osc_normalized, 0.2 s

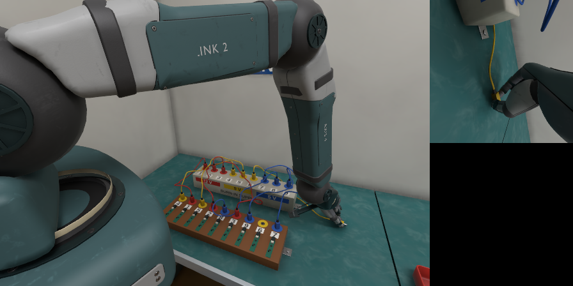R 664 -140 14, 22 -49 -84, 91 40 1, 0, tips 16 37 123, 16 60 125, 7 44 64. Base. Camera 62 -236 508, 64 66 -39, 70 -71 -6

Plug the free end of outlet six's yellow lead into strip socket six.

[-0.004, 0.004, 0.000, -0.154, -0.086, 0.122, 1.00, 0.000, -0.006, 0.000, 0.000, 0.000, 0.000, 0.000, 0.000, -0.006, 0.000, 0.000, 0.000]
